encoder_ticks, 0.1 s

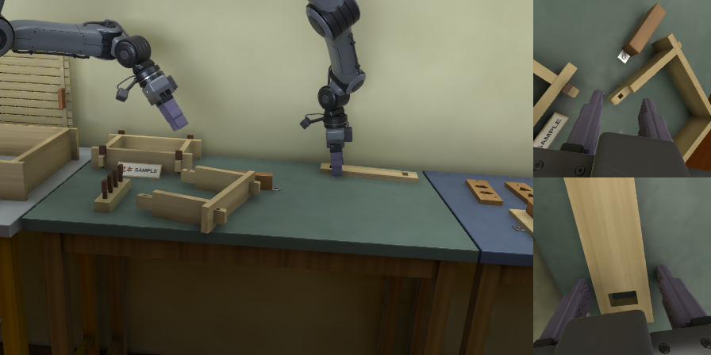R joints 30 31 -35 36 -42 -39 146, 484 -468 19, 6 -15 -99, -99 7 -7, 76. L joints 6 18 -42 98 -62 -42 50, 290 -46 157, -3 -56 -82, -84 -43 32, 42. Torso joints 676. Base. Camera -1070 -367 484, 95 6 -31, 9 -99 6
2387,2402,1650,2454,1573,1608,3707,76,2115,2249,1573,3168,1339,1573,2620,42,676,0,0,2048

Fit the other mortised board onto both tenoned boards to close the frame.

2388,2402,1650,2454,1573,1608,3707,39,2115,2249,1573,3168,1339,1573,2620,42,676,0,0,2048
